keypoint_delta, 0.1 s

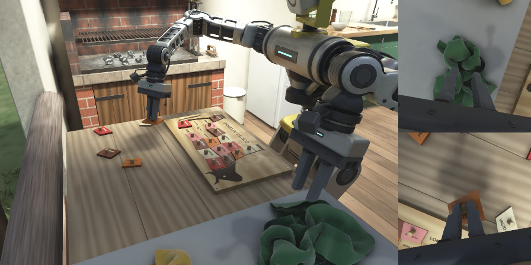R -167 416 917, -14 97 -21, -86 -1 52, 11. L 187 324 400, -22 97 -11, -44 0 90, 25. Base. Camera 498, 0 47 88, 100 0 0

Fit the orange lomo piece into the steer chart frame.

R532500502486500504499500507 L500500500 B500500500
